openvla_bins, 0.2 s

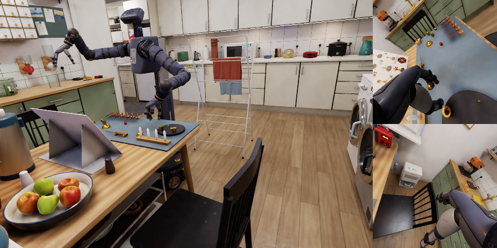R -865 -430 1539, 7 93 36, -84 25 -48, 96, tips 15 -12 123, 21 106 124, 4 106 125, -13 107 122, -28 104 102. L -193 -38 1319, 8 93 35, 96 3 -29, 36, tips 15 -21 124, 24 -73 126, 6 -72 125, -9 -39 63, -21 -39 58. Base. Camera 1270, -7 -93 -35

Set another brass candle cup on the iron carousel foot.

128 128 128 128 128 128 255 128 128 128 128 128 128 128 128 128 128 128 128 128 128 128 95 122 145 125 104 119 95 128 128 128 128 129 128 128 128 128 128 128 128 128 128 128 128 128 128
